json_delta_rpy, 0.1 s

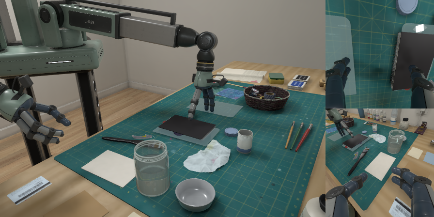R 608 245 125, 7 79 -61, 100 -9 0, 53, tips 0 -36 145, 12 34 146, -12 34 146. L 394 667 30, 13 -12 -98, 73 -66 18, 126, tips 0 76 146, 12 -74 146, -12 -75 146. Camera 1182 441 405, -91 10 -40, 13 99 -5

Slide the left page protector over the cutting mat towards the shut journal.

{"right": {"grip": 0.43}, "left": {"position": {"x": 5.2, "y": -4.0, "z": 0.1}, "rotation": {"roll": -0.1, "pitch": -0.2, "yaw": 0.0}, "grip": 0.94}}
